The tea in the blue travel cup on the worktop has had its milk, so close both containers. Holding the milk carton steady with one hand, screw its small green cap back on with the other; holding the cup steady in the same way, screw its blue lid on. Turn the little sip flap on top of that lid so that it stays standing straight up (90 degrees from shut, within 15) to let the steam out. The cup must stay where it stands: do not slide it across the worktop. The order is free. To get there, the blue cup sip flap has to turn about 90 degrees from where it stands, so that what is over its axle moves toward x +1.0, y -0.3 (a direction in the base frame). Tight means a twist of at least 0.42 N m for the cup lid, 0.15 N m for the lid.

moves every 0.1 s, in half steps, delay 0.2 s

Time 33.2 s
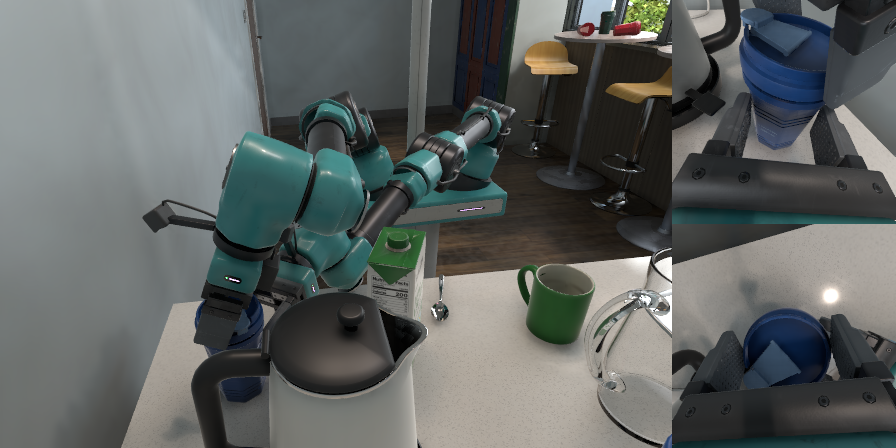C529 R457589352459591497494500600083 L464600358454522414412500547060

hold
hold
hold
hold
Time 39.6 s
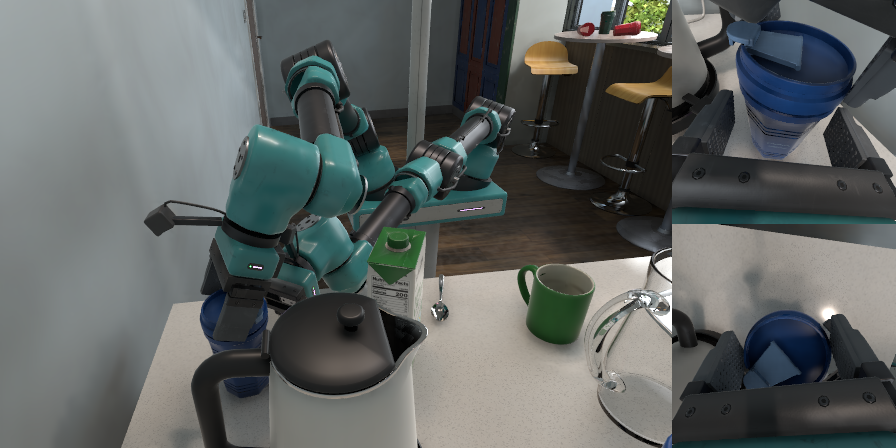C529 R458588353459589481458500591083 L464600358451519415413500550090

hold
hold
R501498502 L497500499500502500490
R501496502502498499500
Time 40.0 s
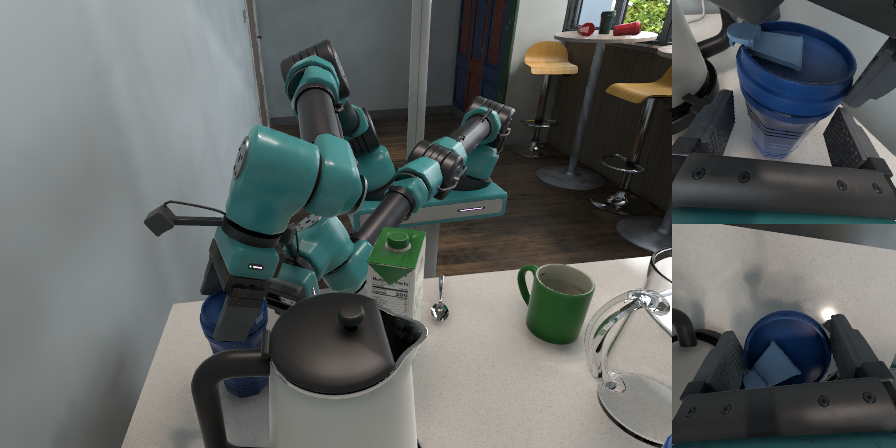C529 R458588353459589481458500591083 L464600358451519415413500550090

R501498502502496499500
R501500502
R501502502
hold
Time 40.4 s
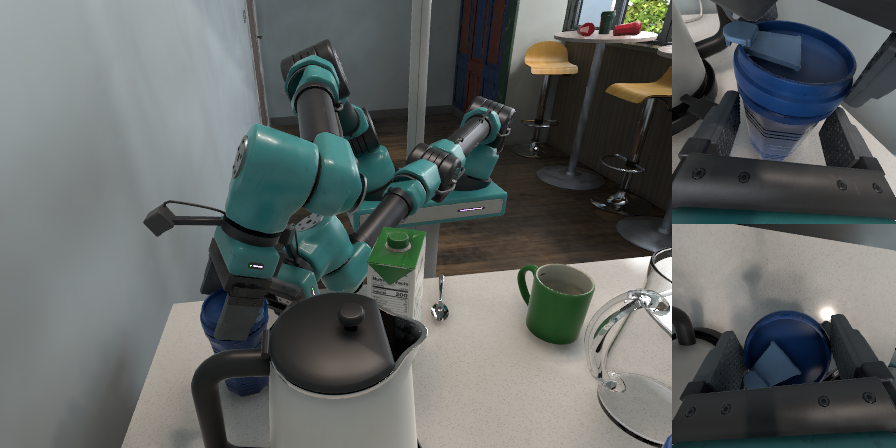C529 R458588353460589481456500590083 L464600358451519415414500550080

R500504500
hold
L500500500500500500487
hold
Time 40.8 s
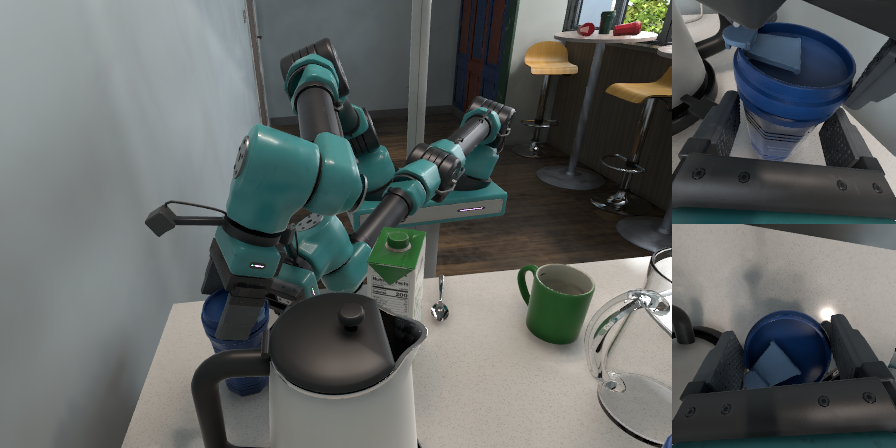C529 R459588353460589480456500590083 L464600358451519415414500550080

hold
hold
hold
hold
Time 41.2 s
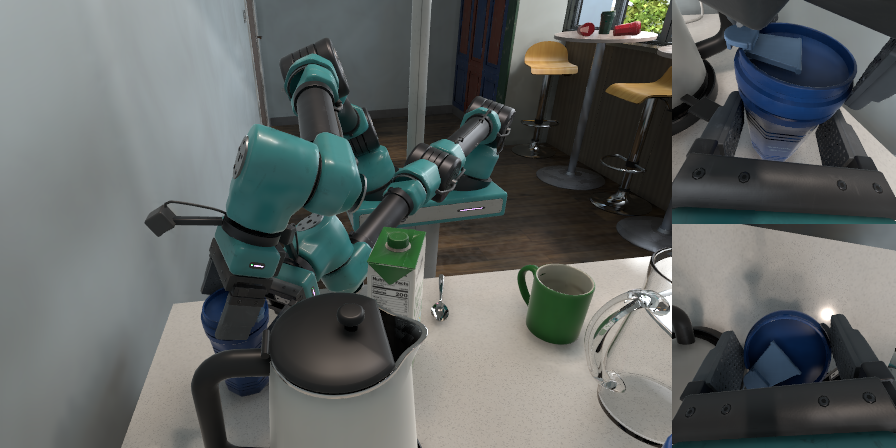C529 R458588353460589480456500590083 L464600358451519415414500550072

R500504500502510499500 L500500500500500500490
R499504503502522499500
R498504504500534500500
R499504506500544500500
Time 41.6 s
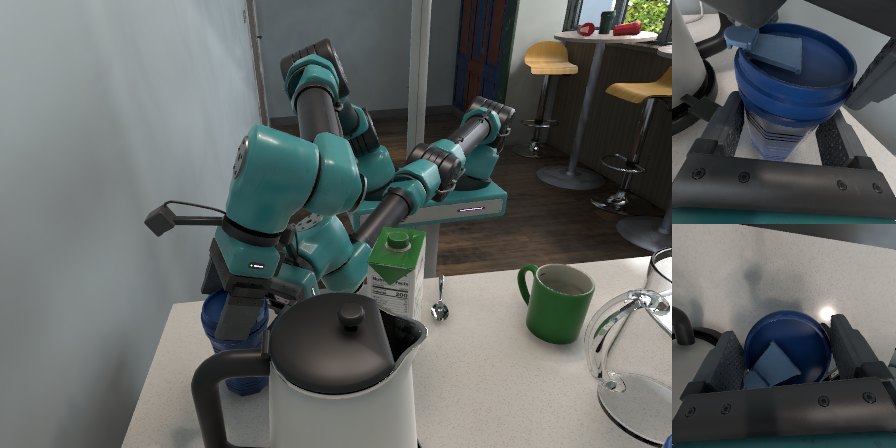C529 R458588353459590483461500592083 L464600358451519415414500550072

R499504506500546500500 L500500500
R499504506500542500500
R499504503500530500500
R501506502500516500510
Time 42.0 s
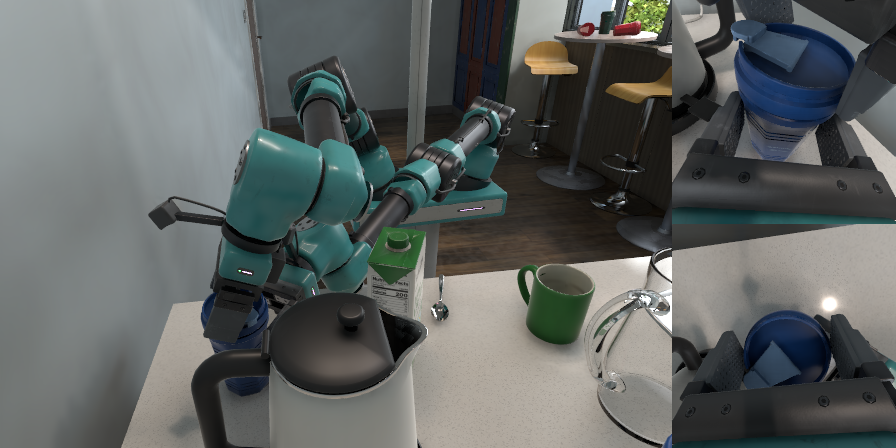C529 R458588355456590496490500599083 L463600358451519415414500550072

R500504500
hold
R500500500
R500500500
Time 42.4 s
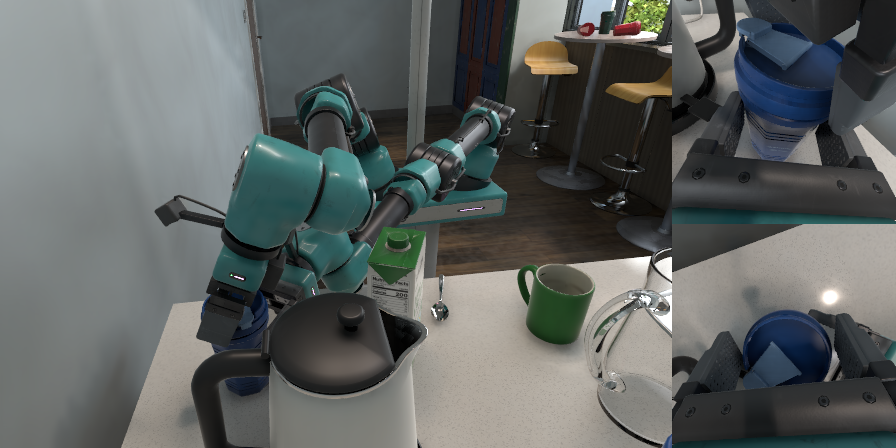C529 R458589355456590500500500600093 L464600358451519415414500550072

R500492500500498500500
R502484499502494499500
R502476499499484496500
R501472497500472493500
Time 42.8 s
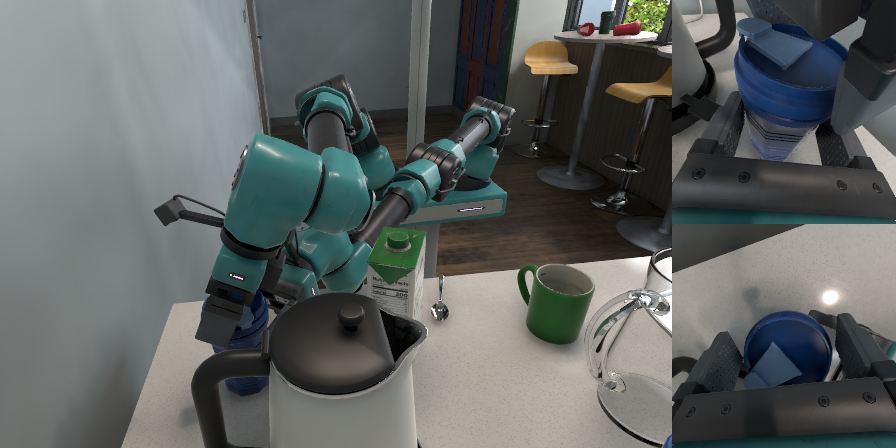C529 R458588355456590500499500600093 L464600358451519415413500550072

R501472494502454492500
R503488491503438491500
R503494491503426493500
R505500489501420494500
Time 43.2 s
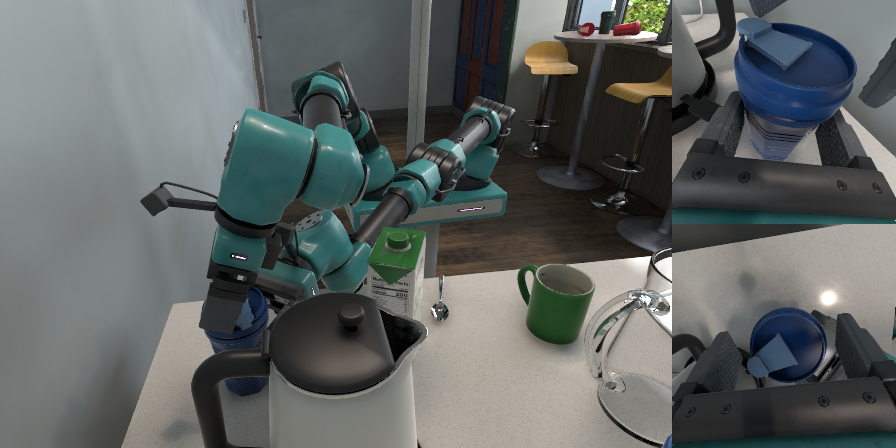C529 R458583354462592490473499596093 L464600358451519415414500550072

R509502492499418496500
R505504494501420497500
R507514495500424500500
R508524494500430500500
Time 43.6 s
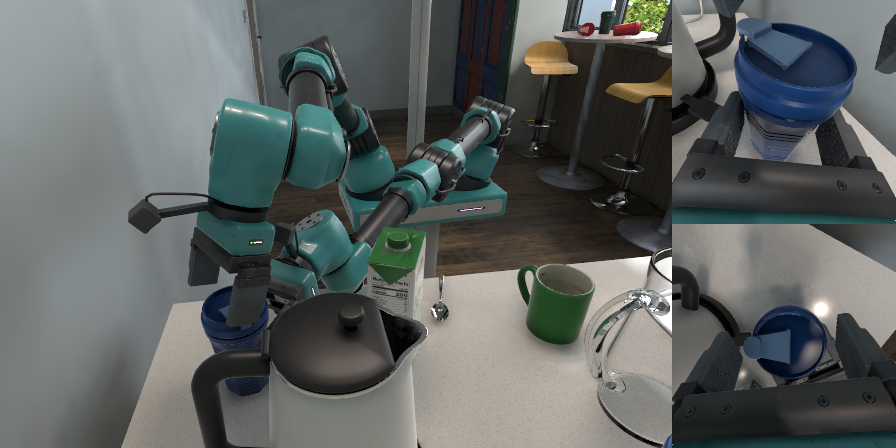C529 R460583352477593472423500564093 L464600358451519415413500550072

R508524497500442500500
R506522498499456498500
R503514501499476498500
R500508500500490500497
